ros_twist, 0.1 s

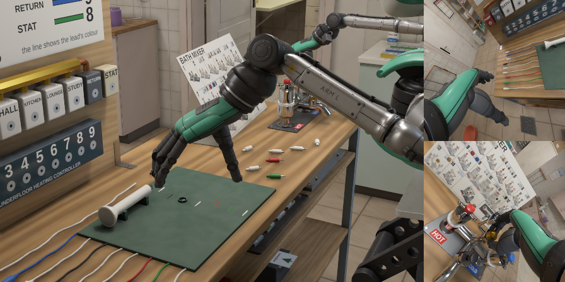R 552 -577 160, 12 -15 -98, 97 23 8, 19, tips 14 31 124, 24 65 125, 6 65 125, -10 40 62, -21 39 56. L 312 493 273, 1 0 -100, -88 -47 -1, 96, tips 15 12 123, 21 -106 124, 4 -106 125, -13 -107 122, -28 -104 102. Base. Camera -101 1195 648, 45 -81 -36, -88 -48 0

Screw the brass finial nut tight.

right_twist: {linear: {x: 0.000, y: 0.007, z: 0.005}, angular: {x: 0.00, y: -0.01, z: -1.41}}
right_gripper: {position: 0.004}
right_thumb: {thumb_x: 0.000, thumb_y: 0.023, thumb_z: -0.007}
right_index: {index_x: -0.001, index_y: -0.015, index_z: -0.003}
right_middle: {middle_x: 0.001, middle_y: -0.016, middle_z: -0.006}
right_ring: {ring_x: 0.001, ring_y: -0.001, ring_z: -0.017}
right_little: {little_x: 0.000, little_y: 0.000, little_z: 0.000}
left_twist: {linear: {x: 0.000, y: 0.000, z: 0.000}, angular: {x: 0.00, y: 0.00, z: 0.00}}
left_gripper: {position: 0.096}
left_thumb: {thumb_x: 0.000, thumb_y: 0.000, thumb_z: 0.000}
left_index: {index_x: 0.000, index_y: 0.000, index_z: 0.000}
left_middle: {middle_x: 0.000, middle_y: 0.000, middle_z: 0.000}
left_ring: {ring_x: 0.000, ring_y: 0.000, ring_z: 0.000}
left_little: {little_x: 0.000, little_y: 0.000, little_z: 0.000}
cmd_vel: {linear: {x: 0.000, y: 0.000}, angular: {z: 0.00}}
